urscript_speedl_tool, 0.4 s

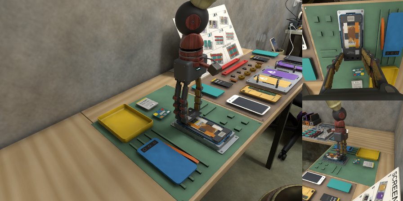R 90 378 540, -1 100 0, -74 0 -67, 65. Camera 437, -5 52 85, 100 9 0

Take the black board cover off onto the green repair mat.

speedl(in_tool([-0.004, -0.032, -0.003, 0.01, 0.00, 0.00]), a=5)
rq_move(142)
